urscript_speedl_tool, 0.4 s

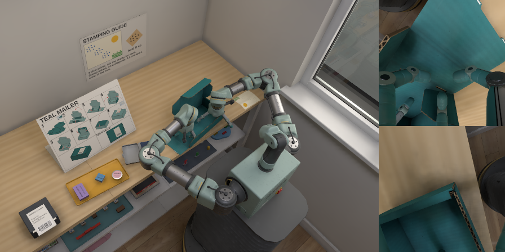R 309 1491 1212, 11 96 28, -11 29 -95, 142, tips 0 -109 127, 94 55 129, -96 55 128. L 127 1488 1080, -3 97 23, -87 9 -48, 40, tips 0 28 133, 24 -14 132, -24 -14 133. Base. Camera 2360, 9 79 60, 99 -11 0

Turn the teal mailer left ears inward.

speedl(in_tool([0.000, -0.001, 0.001, 0.00, 0.00, 0.00]), a=5) # right
rq_move(1) # right
set_thumb([0.000, 0.000, 0.000]) # right
set_index([0.000, 0.000, 0.000]) # right
set_middle([0.000, 0.000, 0.000]) # right
speedl(in_tool([-0.036, -0.062, 0.010, 0.03, 0.11, -0.41]), a=5) # left
rq_move(184) # left
set_thumb([0.000, 0.000, 0.000]) # left
set_index([0.000, 0.000, 0.000]) # left
set_middle([0.000, 0.000, 0.000]) # left
set_base([0.000, 0.000, 0.000])
